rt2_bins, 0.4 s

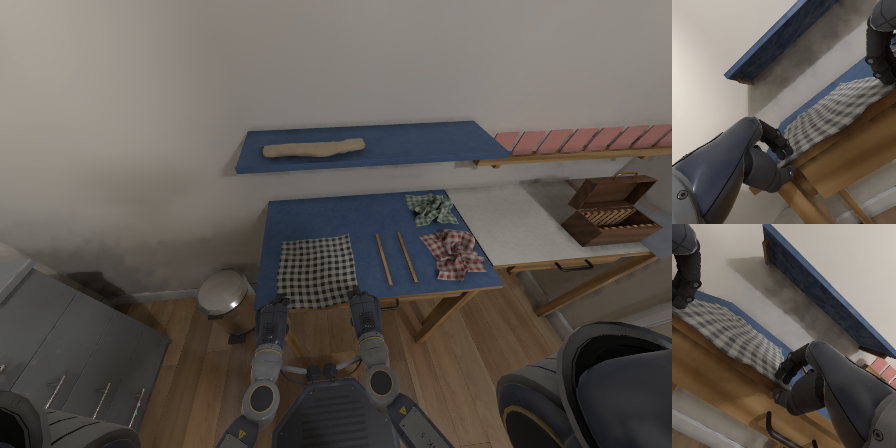R 363 -84 805, 62 0 -78, 78 4 62, 13, tips 15 34 124, 24 61 125, 7 61 126, -10 41 66, -21 39 60. L 362 114 805, 63 0 -78, -78 3 -63, 14, tips 15 -32 124, 24 -61 126, 7 -62 126, -10 -40 66, -21 -39 60. Base. Head -6 49. Camera 108 -8 1443, 66 -7 -75, -10 -100 0

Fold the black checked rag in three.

0 125 128 127 128 96 128 239 128 128 128 128 126 128 128 126 128 128 127 128 129 128 128 126 128 128 128 95 128 255 129 120 125 127 132 127 127 133 126 128 127 125 127 128 126 128 128 128 128 128
